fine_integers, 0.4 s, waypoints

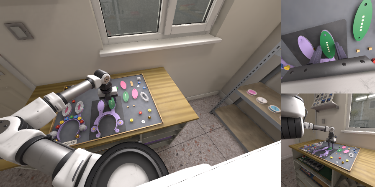R 693 66 34, 0 0 -100, -2 -100 0, 44. Base. Camera 245 -21 597, 63 -17 -75, -26 -96 0
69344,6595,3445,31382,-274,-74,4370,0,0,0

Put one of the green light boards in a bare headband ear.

69331,6564,3125,31393,-462,-63,5870,-26,-9,3
